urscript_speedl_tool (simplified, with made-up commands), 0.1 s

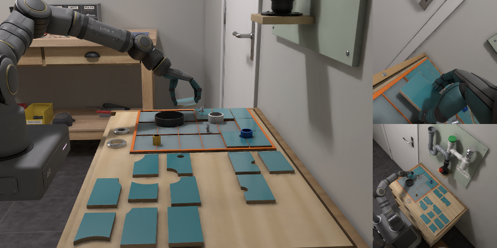R -2 333 1247, 17 98 -3, 98 -17 6, 51, tips 12 6 104, 18 69 105, 3 70 105. Base. Camera 406, 0 31 95, 100 0 0

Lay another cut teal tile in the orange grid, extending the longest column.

speedl(in_tool([0.000, 0.000, 0.000, 0.00, 0.00, 0.00]), a=5)
rq_move(141)
set_thumb([0.000, 0.000, 0.000])
set_index([0.000, 0.000, 0.000])
set_middle([0.000, 0.000, 0.000])
set_base([0.000, 0.000, 0.00])
